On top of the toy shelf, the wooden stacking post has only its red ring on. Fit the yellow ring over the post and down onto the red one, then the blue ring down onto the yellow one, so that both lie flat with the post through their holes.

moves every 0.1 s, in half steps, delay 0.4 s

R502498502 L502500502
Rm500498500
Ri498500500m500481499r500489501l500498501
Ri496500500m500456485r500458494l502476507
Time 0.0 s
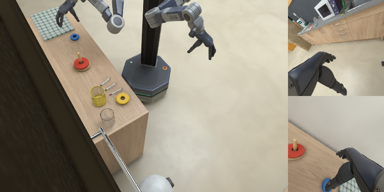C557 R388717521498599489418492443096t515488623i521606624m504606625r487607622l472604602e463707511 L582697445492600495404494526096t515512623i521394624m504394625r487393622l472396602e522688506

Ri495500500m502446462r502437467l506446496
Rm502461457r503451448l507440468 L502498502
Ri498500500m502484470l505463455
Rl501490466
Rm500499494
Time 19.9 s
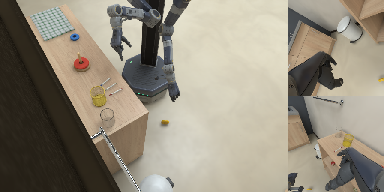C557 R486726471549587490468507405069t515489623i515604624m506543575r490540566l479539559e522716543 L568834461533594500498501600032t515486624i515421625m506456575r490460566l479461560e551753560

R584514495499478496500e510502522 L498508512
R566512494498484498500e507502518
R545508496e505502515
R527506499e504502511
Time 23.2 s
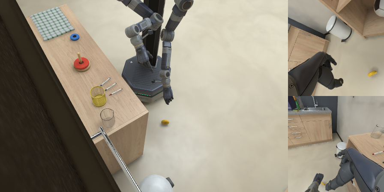C557 R522749469555583506502505400069t515489623i515604624m506543575r490540566l479539559e527734554 L564863471534594498505500600032t515486624i515421625m506456575r490460566l479461560e554770562

R498538502e499540496 L500538502e500540500
R498538502e498540498 L498538502e498540500
R500538502e500540498 L500538502e500540500
R500538502e500540498 L500538502e500540500
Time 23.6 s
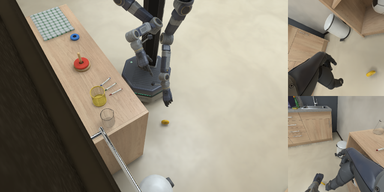C557 R522759469555583506502505400069t515489623i515604624m506543575r490540566l479539559e527745554 L565873471534594498505500600032t515486624i515421625m506456575r490460566l479461560e554781562

R500540502e500540498 L500540500e498540498
R500540502e500540498 L500540500e498540498
R500538502e500540498 L500538502e500542500
R500538502e500540498 L500536502e502542502
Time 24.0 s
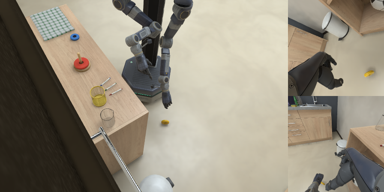C557 R522768469555583506502505400069t515489623i515604624m506543575r490540566l479539559e527754554 L565882471534594498505500600032t515486624i515421625m506456575r490460566l479461560e554790562

R498540502e498542498 L500540502e498542498
R498540502e498542498 L500540500e498540498
R500540502e500540498 L500540500e498540498
R500538502e500540498 L500538502e500542500
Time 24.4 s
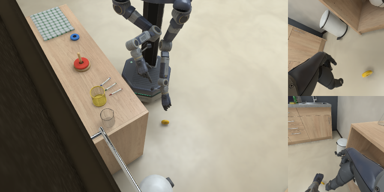C557 R522776469555583506502505400069t515489623i515604624m506543575r490540566l479539559e527760554 L565890471534594498505500600032t515486624i515421625m506456575r490460566l479461560e554797562

R500542502e500542500 L500540502e498542500
R500540502e498542498 L500540502e500542500
R500538502e500540498 L500538500e500542500
R500540502e500542498 L500540500e500542498
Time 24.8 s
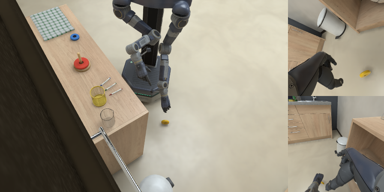C557 R522786469555583506502505400069t515489623i515604624m506543575r490540566l479539559e527771554 L565900471534594498505500600032t515486624i515421625m506456575r490460566l479461560e554808562

R500544502e498544500 L500542502e498542498
R500540502e498542498 L500540502e498542500
R498538502e500540498 L500538500e500542500
R498540502e500540498 L500540500e500542498
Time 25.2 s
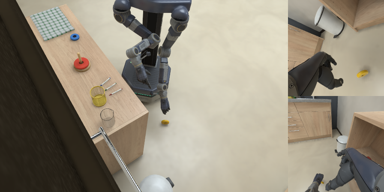C557 R522795469555583506502505400069t515489623i515604624m506543575r490540566l479539559e527781554 L565909471534594498505500600032t515486624i515421625m506456575r490460566l479461560e554817562

R500540502e500542498 L500540502e500542500
R500542502e498542500 L500542502e498542500
R500542502e498542500 L500542500e496540497
R500540502e500540498 L500538500e498540498
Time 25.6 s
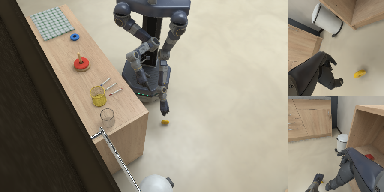C557 R522804469555583506502505400069t515489623i515604624m506543575r490540566l479539559e527790554 L565918471534594498505500600032t515486624i515421625m506456575r490460566l479461560e554826562

R500538502e500540498 L498536500e502540500
R500538502e498540498 L500538502e500540500
R500538502e498540498 L500540502e498540500
R498538502e500540498 L500538500e500542500
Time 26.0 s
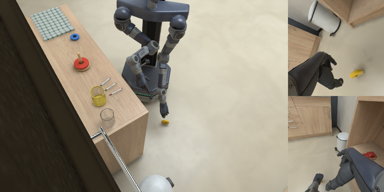C557 R522813469555583506502505400069t515489623i515604624m506543575r490540566l479539559e527799554 L565927471534594498505500600032t515486624i515421625m506456575r490460566l479461560e554835562

R498538502e500540498 L500538500e502542500
R500536502e501538496 L500534502e504542503
R500530502e501534494 L500528502e507542507
R500522502e501528494 L500522500e505534505
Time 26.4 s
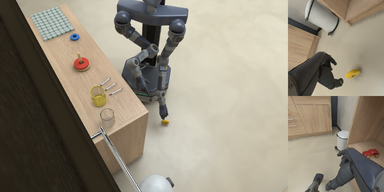C557 R522821469555583506502505400069t515489623i515604624m506543575r490540566l479539559e527806554 L565935471534594498505500600032t515486624i515421625m506456575r490460566l479461560e554842562

R500516500e501518496 L500516500e500520500
R500510500e498510498 L500508500e498510498
hold
hold
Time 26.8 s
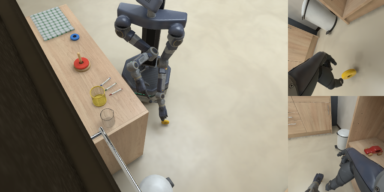C557 R522829469555583506502505400069t515489623i515604624m506543575r490540566l479539559e527814554 L565943471534594498505500600032t515486624i515421625m506456575r490460566l479461560e555851563

hold
hold
hold
hold
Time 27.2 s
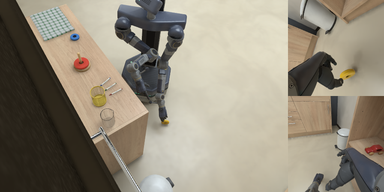C557 R522831469555583506502505400069t515489623i515604624m506543575r490540566l479539559e527817553 L565945471534594498505500600032t515486624i515421625m506456575r490460566l479461560e555854564

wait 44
L500500500
L504510501
L508522501t500495500i500504500
L514534501i500505500
L518542499498502500500t500495500i500505500
L514542499t500496500i500505500
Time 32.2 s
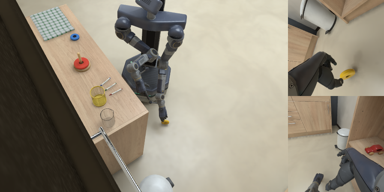C557 R522831469555583506502505400069t515489623i515604624m506543575r490540566l479539559e527817553 L565945471534594498505500600032t515486624i515421625m506456575r490460566l479461560e555854563

L512538500500502500500t500499500i500501500
L511530498t500494499i501507499m500500499r500500499l500500499
L510522500t500498500i500501500r499500500l499500500
L508514499t500494499i500506499l500500499
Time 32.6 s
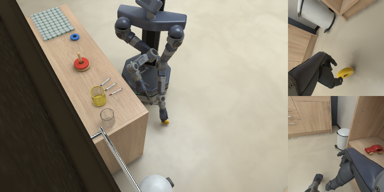C557 R522831469555583506502505400069t515489623i515604624m506543575r490540566l479539559e527817553 L568954471534594498506500600025t515481624i515426625m506456575r490460566l479461560e554854556

L506508501t499501500i499498500m500500501r500500501l500500501
L504504501t500501500
hold
hold
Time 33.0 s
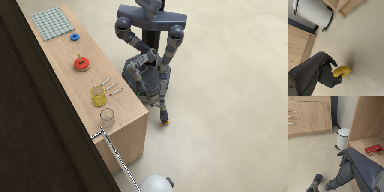C557 R522831469555583506502505400069t515489623i515604624m506543575r490540566l479539559e527817553 L570960471534594498507500600019t515477624i516430625m506456574r490460566l478461559e557854550

Lt500497500i500503500
Lt500496500
Li500504500
Lt500497500i500504500
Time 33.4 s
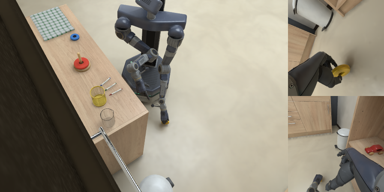C557 R522831469555583506502505400069t515489623i515604624m506543575r490540566l479539559e527817553 L571961471534594497507500600019t515477624i515429625m506456575r490460566l478461560e558854549

Lt500497500
Lt500497500i500504500
Lt500497500i500504500
Lt499497500i500504500
Lt499497500i500504500
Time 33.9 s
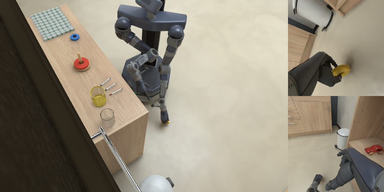C557 R522831469555583506502505400069t515489623i515604624m506543575r490540566l479539559e527817553 L571961471534594497507500600013t515473624i515433625m506457575r490460566l478461560e558854549

Lt500497500i501504500
Lt500498499i500503499
Lt501490497i501510497m500500497r500500498l501500498
Lt502482494i503517493r500500497l501500497
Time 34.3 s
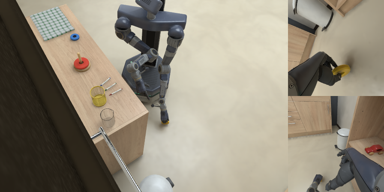C557 R522831469555583506502505400069t515489623i515604624m506543575r490540566l479539559e527817553 L571961471534594497507500600007t515469624i515437625m506457575r490460566l478461560e558854549

Lt502480493i503519492m500500497r500500497
Lt502480493i503519493m500500497r500500497l501500497
Lm500500497r500500497
Lm500500497r500500497l500500498
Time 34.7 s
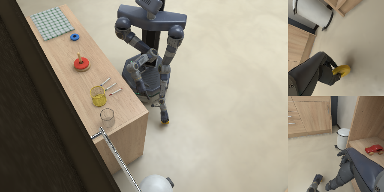C557 R522831469555583506502505400069t515489623i515604624m506543575r490540566l479539559e527817553 L571961471534594498507500600005t515468624i516439625m506456573r490460565l479461559e558854549

Lm500500497r500500497l500500498
hold
Lm500500497r500499497l500499498
hold
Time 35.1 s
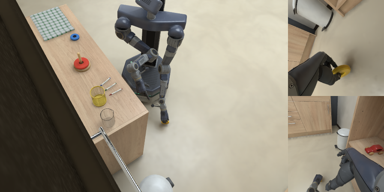C557 R522831469555583506502505400069t515489623i515604624m506543575r490540566l479539559e527817553 L571961471534594498507500600004t515467624i516440625m506456569r490460561l479461555e558854549

Lm500500497l500499498
hold
Lm500499498r499499499l500499499
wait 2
R498496502 L500494500r500498499
R498490502e500490498 L500488500e498490500
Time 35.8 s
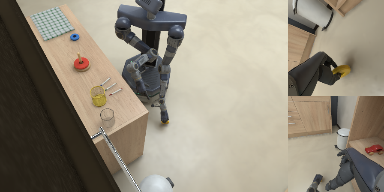C557 R522831469555583506502505400069t515489623i515604624m506543575r490540566l479539559e527817553 L571961471534594498507500600004t515467624i516440625m507455563r490459557l478459551e558854549

R500482502e500482498 L498482500e501482496
R500476502e500478500 L498476500e501476496
R500472502e498472500 L500470500e500472498
R500466502e498466498 L500462500e500464500
R500460502e498460498 L500456500e498460502
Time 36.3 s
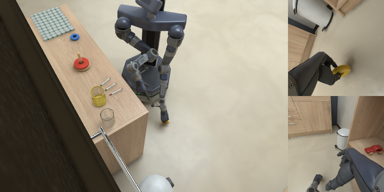C557 R522830469555583506502505400069t515489623i515604624m506543575r490540566l479539559e527815553 L571960471534594498507500600005t515467624i516440625m507455563r490457556l478459551e558852549

R500454502e499456496 L500452502e495460507
R498448502e501454494 L500448502e492460513
R498450502e499456496 L500450502e494460509
R500454502e498458498 L500454500e497458504
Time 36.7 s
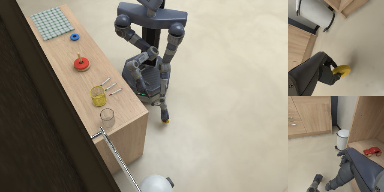C557 R522823469555583506502505400069t515489623i515604624m506543575r490540566l479539559e527807553 L571953471534594497507500600005t515467624i516440625m507455563r490457556l478459551e558845549

R500458500e498460498 L500458500e500460498
R500460500e498460498 L500458500e500460498
R500460502e500458498 L500458500e500458500
R500462502e500460500 L500458500e500460498
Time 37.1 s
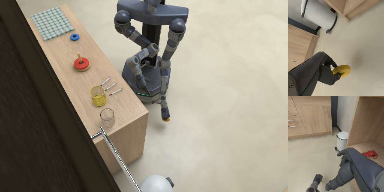C557 R522812469555583506502505400069t515489623i515604624m506543575r490540566l479539559e527798553 L571942471534594497507500600005t515467624i516440625m507455563r490457556l478459551e557836551

R498460502e498460498 L500458500e500460500
R498460502e498462498 L500458502e500460498
R500456502e498458498 L500456502e500458500
R500458502e500458500 L500458502e500458498
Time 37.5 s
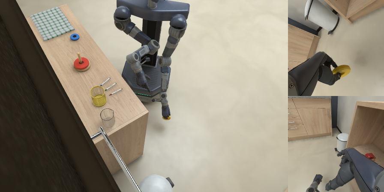C557 R522804469555583506502505400069t515489623i515604624m506543575r490540566l479539559e527789553 L571934471534594497507500600005t515467624i516440625m507455563r490457556l478459551e557827551

R500456502e500458498 L500456500e498458500
R498458502e498458498 L500456500e498458500
R498458502e498458498 L498458500e500458498
R500460502e498460500 L500460500e501460496
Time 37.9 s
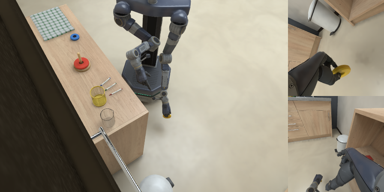C557 R522795469555583506502505400069t515489623i515604624m506543575r490540566l479539559e527780553 L571925471534594497507500600005t515467624i516440625m507455563r490457556l478459551e557818551

R500460502e498460500 L500458500e500460498
R500460502e498460500 L500458502e500458498
R500456502e498458498 L500454502e498458502
R500456502e500458498 L500456502e498458500
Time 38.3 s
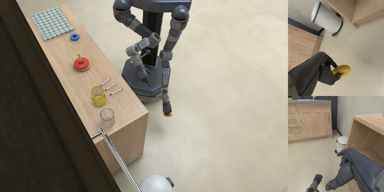C557 R522786469555583506502505400069t515489623i515604624m506543575r490540566l479539559e527771553 L570916471534594497507500600005t515467624i516440625m507455563r490457556l478459551e557809551

R498458502e500458498 L500458502e500458498
R498458502e500458498 L500456500e500458500
R500458502e498458498 L500456500e500460500
R500460502e498460498 L500458502e500460498
